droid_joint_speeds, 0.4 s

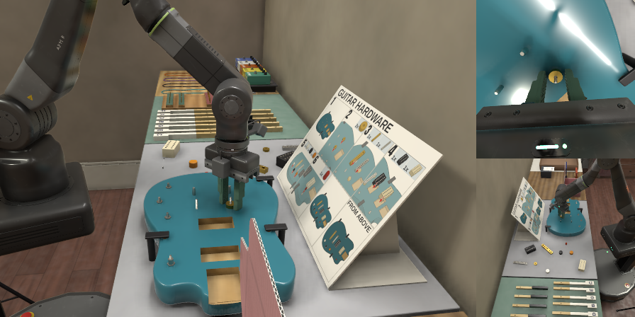R joints 30 41 91 0 48 124, 444 -293 867, -1 0 -100, 44 -90 0, 29. Torso joints 435. Camera 149 -920 1303, 40 81 -43, 90 -44 2

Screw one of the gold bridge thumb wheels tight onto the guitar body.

[0.00, 0.00, 0.01, 0.01, -0.02, -2.08, 0.74, 0.000]
